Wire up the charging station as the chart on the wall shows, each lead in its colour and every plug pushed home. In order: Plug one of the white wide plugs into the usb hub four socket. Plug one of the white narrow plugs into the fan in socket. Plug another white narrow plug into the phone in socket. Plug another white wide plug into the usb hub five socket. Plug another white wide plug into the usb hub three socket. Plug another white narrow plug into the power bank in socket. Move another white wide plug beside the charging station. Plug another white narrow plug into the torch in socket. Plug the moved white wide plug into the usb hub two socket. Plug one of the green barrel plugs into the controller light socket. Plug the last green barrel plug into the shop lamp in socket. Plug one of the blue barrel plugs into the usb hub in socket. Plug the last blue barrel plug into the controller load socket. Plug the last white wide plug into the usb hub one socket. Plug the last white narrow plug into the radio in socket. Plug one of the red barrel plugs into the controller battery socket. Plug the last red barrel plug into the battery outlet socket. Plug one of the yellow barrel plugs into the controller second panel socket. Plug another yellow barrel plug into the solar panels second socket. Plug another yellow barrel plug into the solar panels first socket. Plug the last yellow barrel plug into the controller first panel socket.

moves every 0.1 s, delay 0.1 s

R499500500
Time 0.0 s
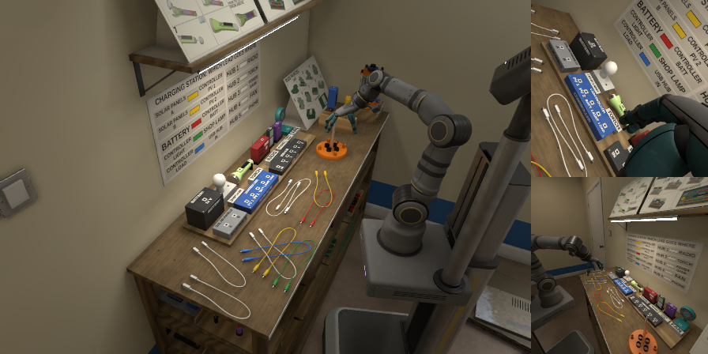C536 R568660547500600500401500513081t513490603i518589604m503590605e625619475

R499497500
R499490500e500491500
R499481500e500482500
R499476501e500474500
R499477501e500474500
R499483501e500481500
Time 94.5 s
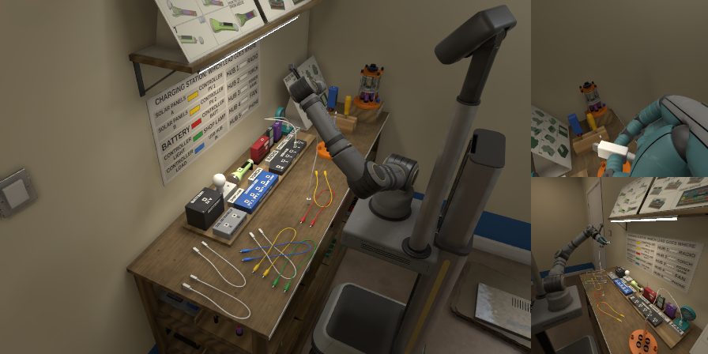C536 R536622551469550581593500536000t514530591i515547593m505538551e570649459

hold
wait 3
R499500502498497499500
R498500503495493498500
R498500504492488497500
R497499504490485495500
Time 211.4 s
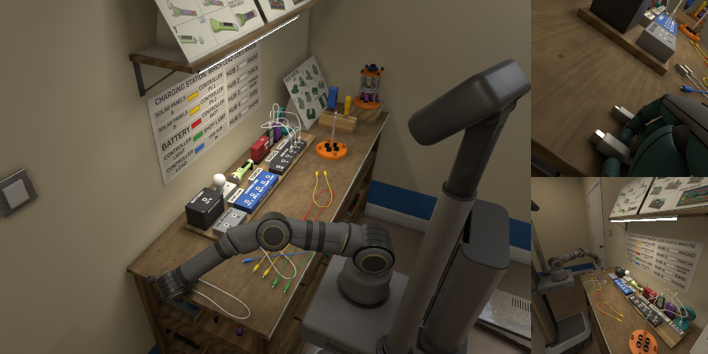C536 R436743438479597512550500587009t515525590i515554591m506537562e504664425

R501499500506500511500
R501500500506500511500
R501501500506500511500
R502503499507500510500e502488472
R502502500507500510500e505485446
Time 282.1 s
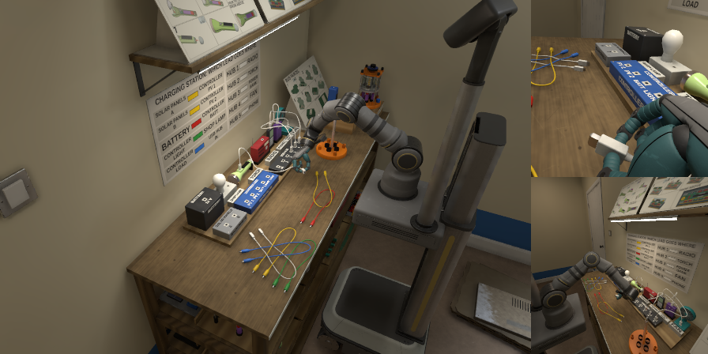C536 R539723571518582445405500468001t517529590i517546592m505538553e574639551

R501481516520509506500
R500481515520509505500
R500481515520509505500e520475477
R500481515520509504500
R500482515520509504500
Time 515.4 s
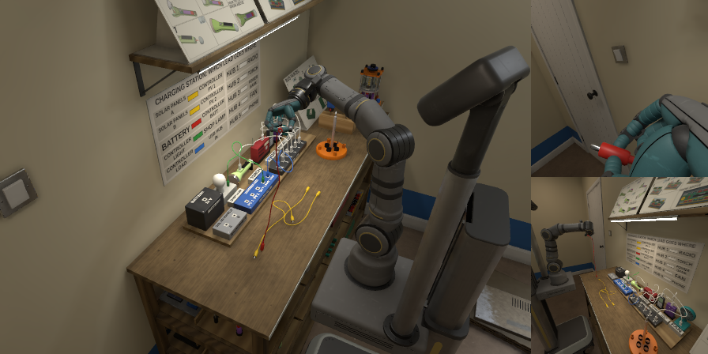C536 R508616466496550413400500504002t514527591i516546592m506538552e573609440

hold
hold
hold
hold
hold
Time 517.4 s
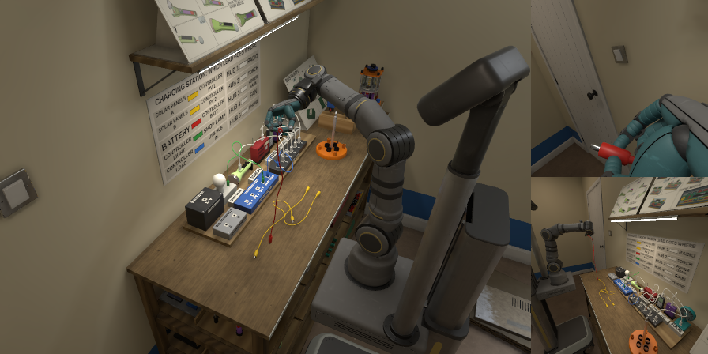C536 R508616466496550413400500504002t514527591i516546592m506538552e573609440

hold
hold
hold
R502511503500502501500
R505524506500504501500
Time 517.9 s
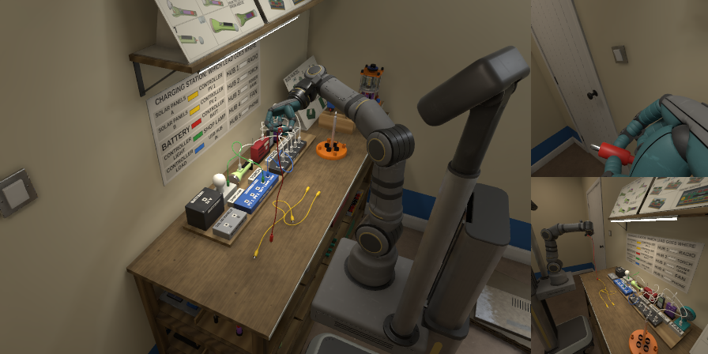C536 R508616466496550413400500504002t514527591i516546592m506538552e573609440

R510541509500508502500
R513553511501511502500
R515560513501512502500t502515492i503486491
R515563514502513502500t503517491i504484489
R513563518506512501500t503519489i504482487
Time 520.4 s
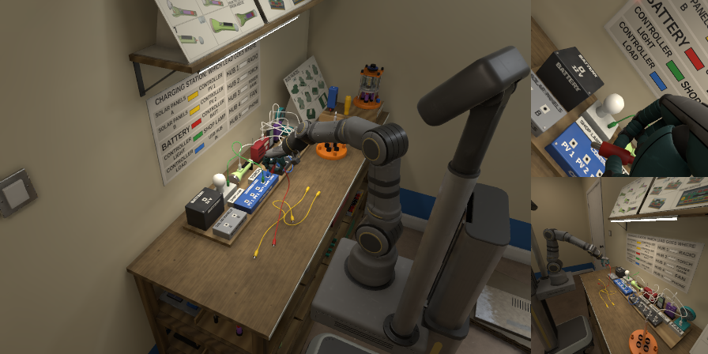C536 R505683518497599512409493540001t514528591i516545592m506538552e569610442

R491514527521504491500
R490514527521503491500
R490515528521503491500i505479483
R490515528522503491500
R490515528522504491500
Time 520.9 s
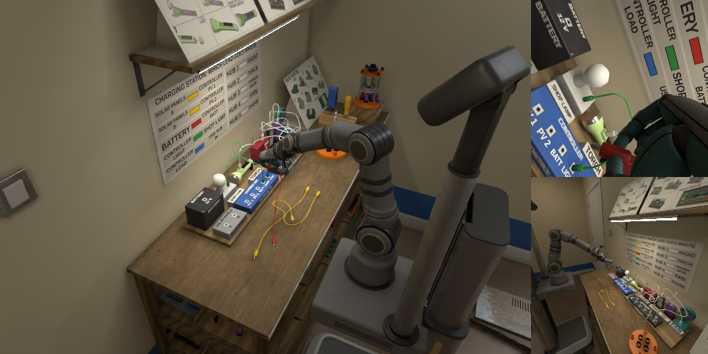C536 R502689530511591541410492542001t513528590i516545591m506538552e562611446

R490514528522504491500
R491513528522504491500
R490514529522504490500
R490518528521503490500
R487529527519503491500
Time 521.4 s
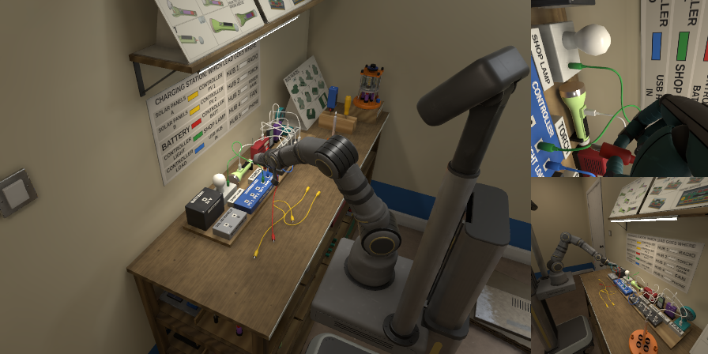C536 R499695543525572565411491545001t513528590i516545591m506538552e540621442

R485541524516503493500
R486548518
R488547512505501498500
R492538507
R495528504
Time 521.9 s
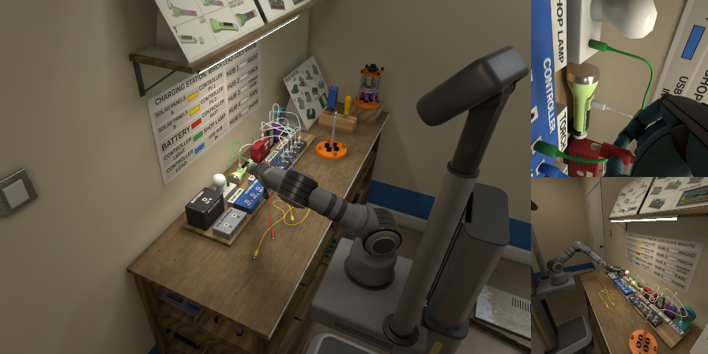C536 R493709552534555576412491546001t513528590i516545591m506538552e519644441

R497516502t505521486i504482487
Rt504517490i503485491m500500499
Rt504513493i502489494
Rt503512493
hold
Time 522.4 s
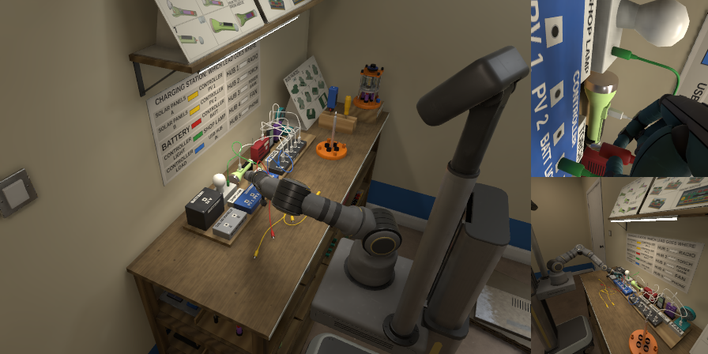C536 R491717553534555577412491546001t513528591i516545592m506538552e516650442

hold
hold
hold
R501499501m500500501
hold
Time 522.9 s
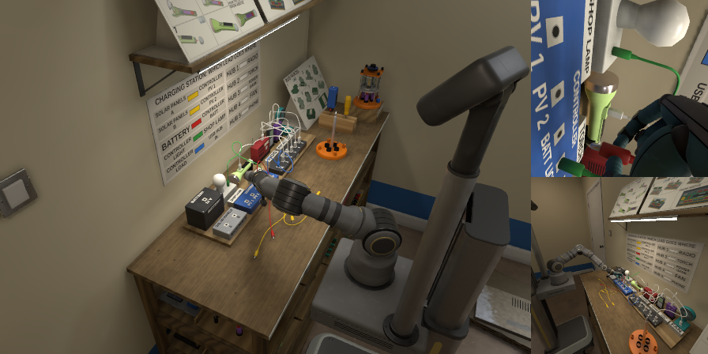C536 R492717553534555577412491546002t514528590i516546592m506538551e516650442

hold
hold
R500505499503500501500e497507498
R501510498505500501500
R501515497507501501500
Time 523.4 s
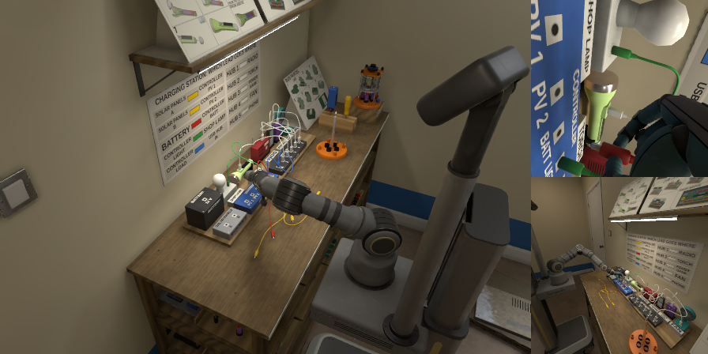C536 R492717553534554577412490546002t514528590i516546592m506538552e516650442

R501516498507501501500
R500513499
R500510501
hold
hold
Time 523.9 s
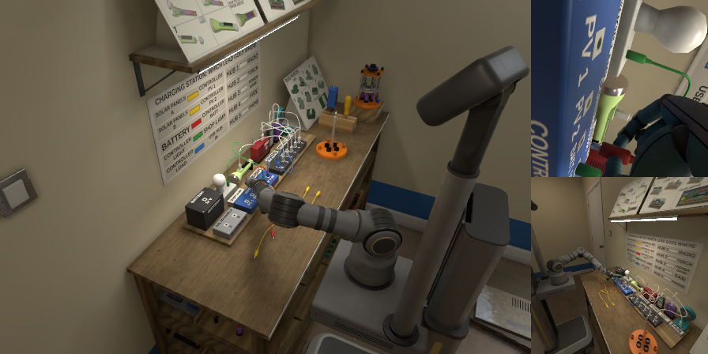C536 R492722553534548581412486545002t514528590i516546592m506538552e513659439

hold
hold
R500501501
R500503502
R500503503501500500500
R500503503
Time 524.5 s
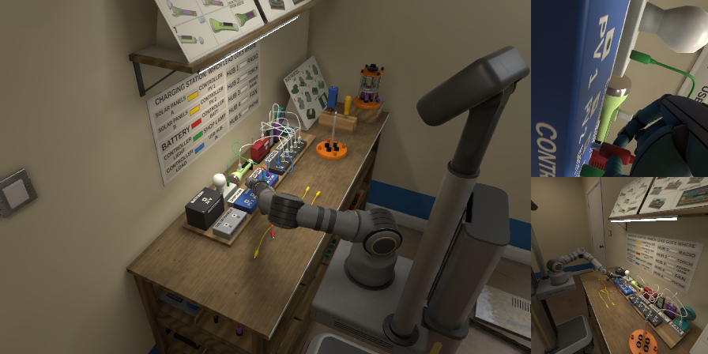C536 R492724553534548581412486546002t514528590i516546592m506538552e513660439

R499502503
R499502503
R500502502
R500503501t504513494
R500503500
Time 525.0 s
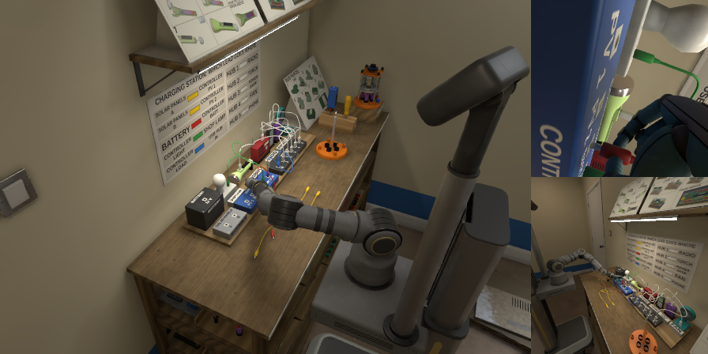C536 R492725554534548581412485545002t513528590i516545592m506538552e512662440

R500504499
Rt504515492i503487491
Rt504517491i503485489
Rt505520489i504483487
Rt505522487i504482486
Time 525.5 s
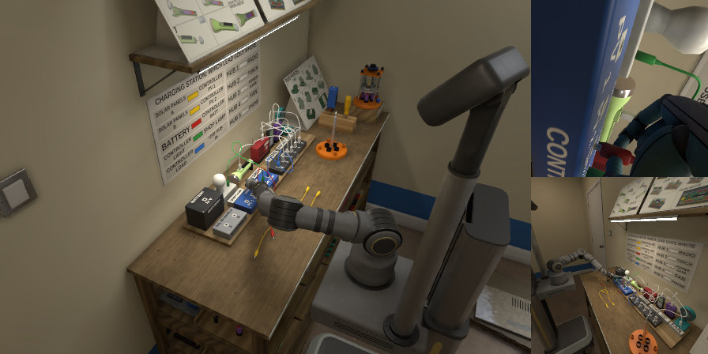C536 R492725554534548581412485545002t513528590i516545592m506538552e512663440

Rt506523485i505480484
Rt506524484i505479483
R500502501
R500503501
R500505501
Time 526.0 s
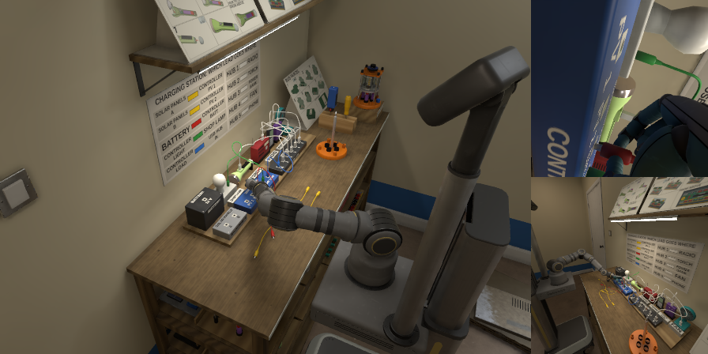C536 R492725554534548581412485545001t513528590i516545592m506538552e512663440

R500506501
R500507501
R501507501
R501507501
hold
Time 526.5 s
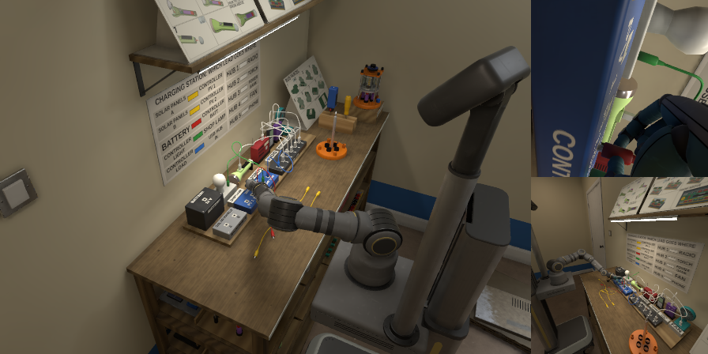C536 R492726554534548581412485545000t512529590i516545592m506538552e512663440

hold
hold
R501507501
R501508501
R501510501
R501510500
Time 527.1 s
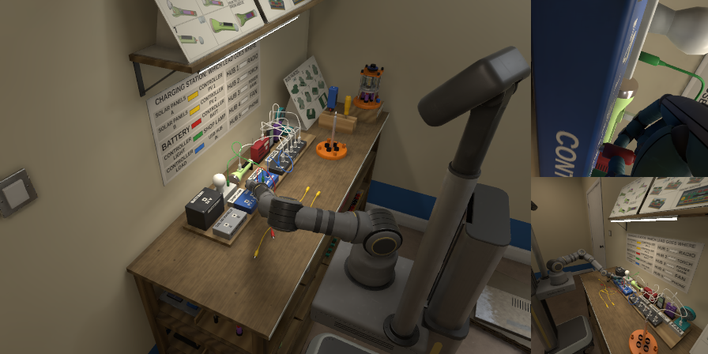C536 R492727554534548581412485545000t512529590i516545592m506538552e512664440

R501507500
R501507500
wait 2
R501504500
R501502500
R500500500
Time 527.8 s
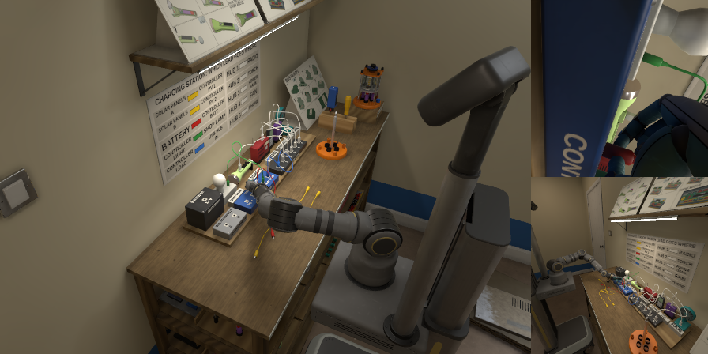C536 R492728554534548581412485545000t512529590i516546592m506538552e512665440

R500499500
R500499500
R500498500
hold
Rt507522485i505480485
Rt506519489i504483489m500500499
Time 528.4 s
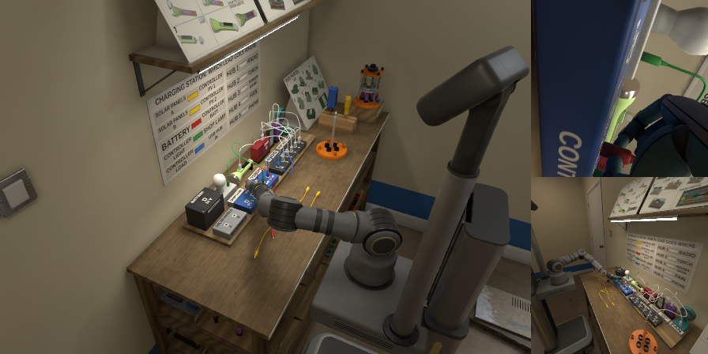C536 R492727554534548581412485545001t514529590i516545592m506538552e512664440

Rt505515492i503487492
R500500500
Rt505517490i504485490
Rt503509495i502492495
R500502500t500501500i500499500
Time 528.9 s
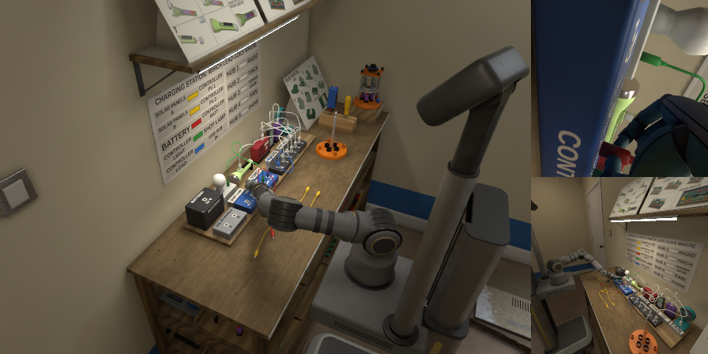C536 R492727554534548581412485545002t514528591i516545592m506538551e512664440

R500503500t500499500i500501500
Rt500498500
R500501499t500498500i499502499
R498498495t500498500i499503499m500500501
R496489488499500500500t500492501i498510499m500499504
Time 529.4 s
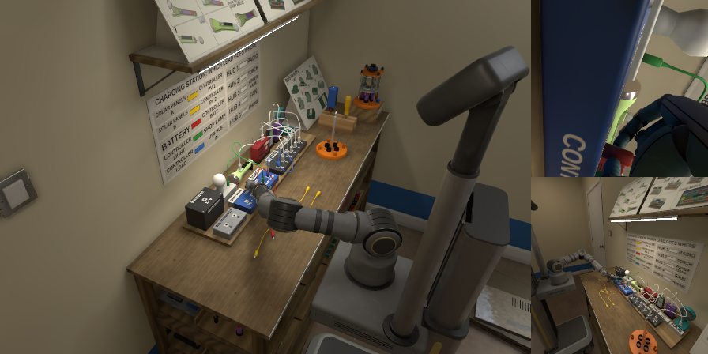C536 R492727553534548581412485545006t514525591i516548592m506538551e512664440

R493479483498500499500t500494500i498510499m500499505
R493465483495500499500t500498500i499507500m500498507
R494451487492499498500i500502500m499499506
R498440493489499497500m499500505
R501435497487499497500m499500503
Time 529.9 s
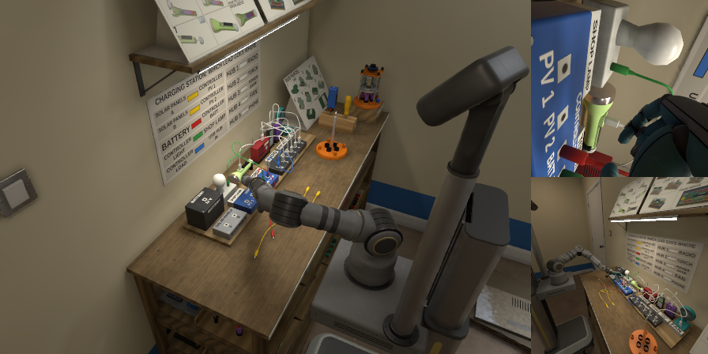C536 R489715547534552578412489545014t514521591i514558592m505536559e514654435

R506439498485500499500m500500502
R511446497482500502500
R517459494480500504500
R521472492479500507500
R523483491479500509500
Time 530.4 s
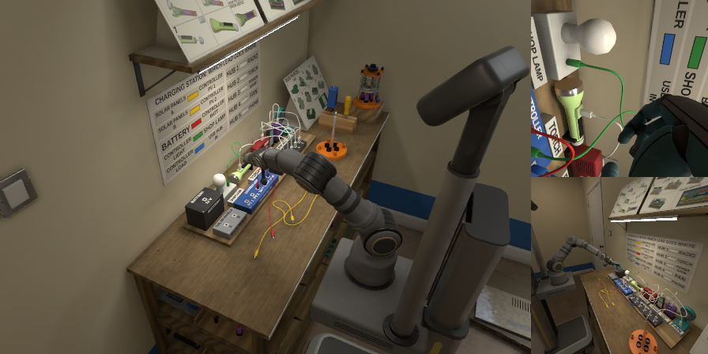C536 R492693545533570564411499546013t514521591i514557592m505536562e530629439

R523489490479500510500
R523491490479500510500
R523491489479500510500
R523492489479500510500
R523492489480500511500
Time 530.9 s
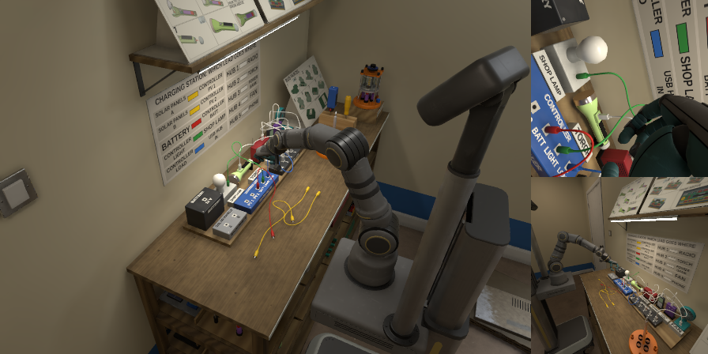C536 R502689539521589540411501546013t514521591i514557592m505536562e549616447

R523492490480500511500
R523492490479500511500
R522493490480500510500
R521494491480500510500
R519494492483500509500
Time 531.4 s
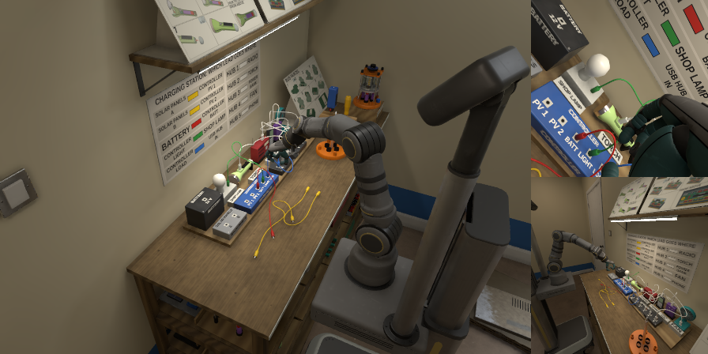C536 R511687534507599513411500546013t514521591i514557592m505536562e560613450

R516495493485500507500
R512496495490500505500
hold
hold
hold
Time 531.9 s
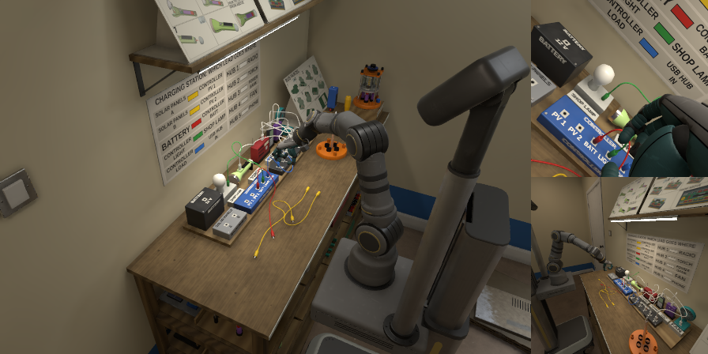C536 R516685531498600496411500546013t514521591i514557592m505536562e562613452

hold
hold
R498502498497497501500
R497504495493495503500
R495507492488491505500
R494510490485489506500
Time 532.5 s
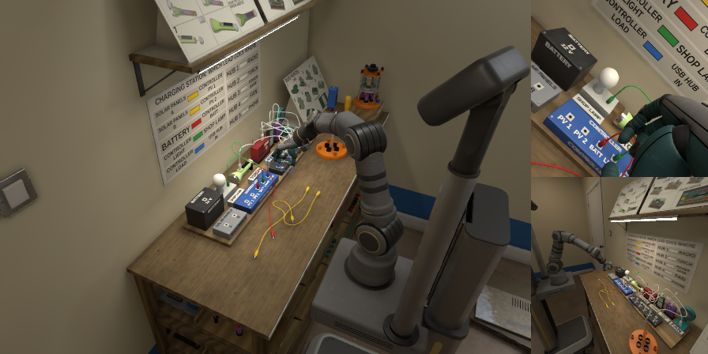C536 R516686530496600491410500543013t514521591i514557592m505536562e562613453

R492511487483487507500e485514522
R492511487483487507500
R492512487482487506500
R492513487482487505500
R492515486481487504500
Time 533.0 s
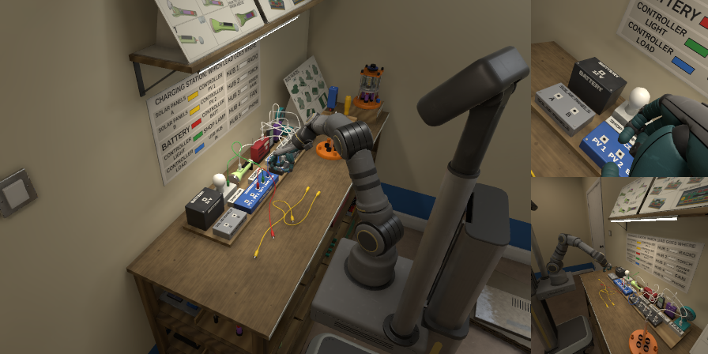C536 R513690523491594467403500526013t514521591i514557592m505536562e557619462

R492517486481487503500
R492520486481487503500
R492522486481487502500
R492525486481487501500
R492526486481487501500
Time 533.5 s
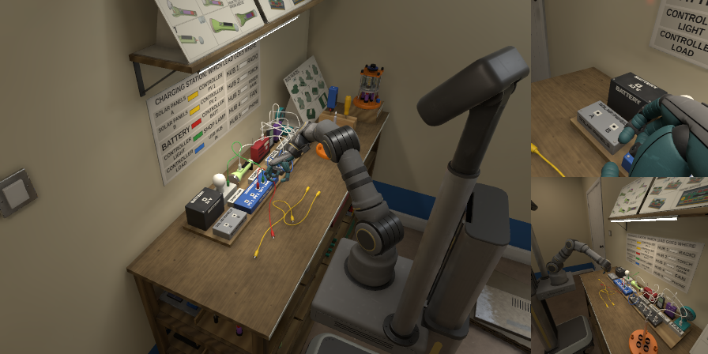C536 R509698517496581441400500507013t514521591i514557592m505536562e552629474

R492529486481487500500
R492531486482487499500
R493540488483488498500
R494548489485490498500
R496552492490493499500
